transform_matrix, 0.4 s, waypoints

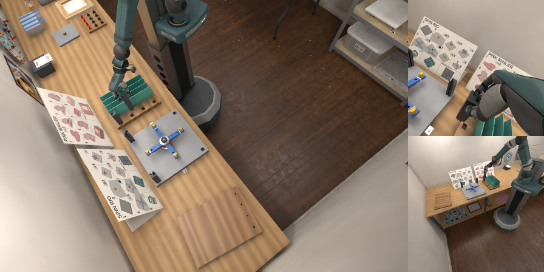R 135 -567 1056, 27 -7 -96, -26 -97 0, 12, tips 15 28 124, 16 65 125, 7 45 62. Base. Camera 967 -850 2100, -31 30 -90, 80 59 -8
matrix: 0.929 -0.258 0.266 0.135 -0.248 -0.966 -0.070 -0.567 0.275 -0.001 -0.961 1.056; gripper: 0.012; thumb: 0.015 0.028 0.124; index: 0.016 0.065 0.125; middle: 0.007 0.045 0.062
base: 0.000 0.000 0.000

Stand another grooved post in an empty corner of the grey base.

matrix: 0.929 -0.258 0.267 0.138 -0.248 -0.966 -0.070 -0.567 0.276 -0.001 -0.961 1.055; gripper: 0.000; thumb: 0.016 0.039 0.121; index: 0.017 0.054 0.122
base: 0.065 0.006 0.176
